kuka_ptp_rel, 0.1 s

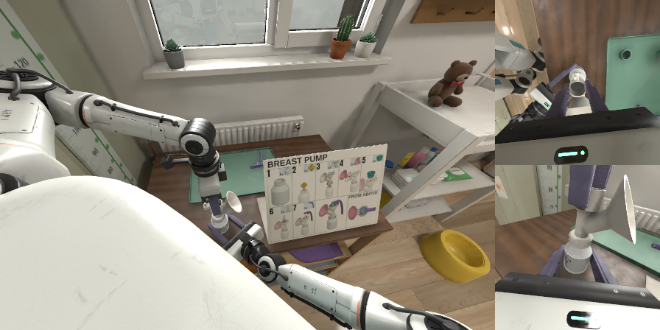R joints 50 -9 -118 68 -68 -15 -49, 304 316 32, 13 93 -35, 99 -14 0, 59. L joints 97 79 -114 135 78 -76 -161, 302 308 152, 0 0 -100, 61 79 0, 41. Torso joints 370. Base. Head 38 46. Camera 133 50 630, 55 43 -72, 62 -79 0

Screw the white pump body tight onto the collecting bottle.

R: GRIP(48.8)
L: GRIP(57.9)
